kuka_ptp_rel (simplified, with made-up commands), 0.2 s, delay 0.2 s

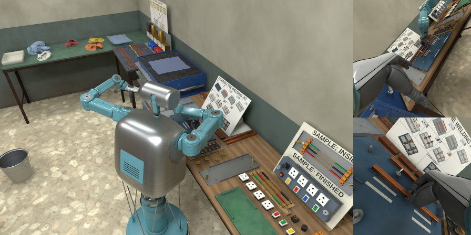R joints 100 0 -99 96 54 -104 123, 504 22 27, 2 -2 -100, 88 -48 3, 5, tips 16 36 124, 22 56 125, 4 57 125. L joints 85 109 -66 105 143 -68 -64, 386 439 180, 15 -21 -97, -56 79 -26, 96, tips 15 12 123, 21 -106 124, 4 -106 125. Torso joints 203. Base. Camera -764 -845 1198, 64 51 -57, 61 -79 -4

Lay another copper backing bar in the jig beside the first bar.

R: PTP_REL {A1 0.01, A2 0.08, A3 -0.02, A4 0.13, A5 -0.01, A6 0.00, A7 0.07}
R: GRIP(10.4)
R: SET_thumb({thumb_x -0.2, thumb_y -1.9, thumb_z 0.3})
R: SET_index({index_x 0.3, index_y 3.8, index_z 0.3})
R: SET_middle({middle_x 0.3, middle_y 3.7, middle_z 0.4})
L: PTP_REL {A1 0.02, A2 0.05, A3 0.05, A4 0.11, A5 -0.01, A6 0.02, A7 0.07}
